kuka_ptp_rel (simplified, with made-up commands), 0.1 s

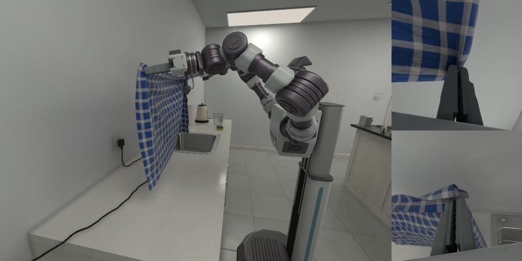R joints 142 22 -100 90 -56 -12 -33, 655 -25 1424, 92 29 -28, 30 -95 0, 3. L joints 149 59 -114 84 -55 -21 115, 655 503 1423, 94 28 -17, -27 96 8, 3. Torso joints 693. Camera 367 1038 1387, 20 -94 -26, -98 -21 1

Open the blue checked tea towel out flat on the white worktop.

R: GRIP(4.1)
L: GRIP(5.0)
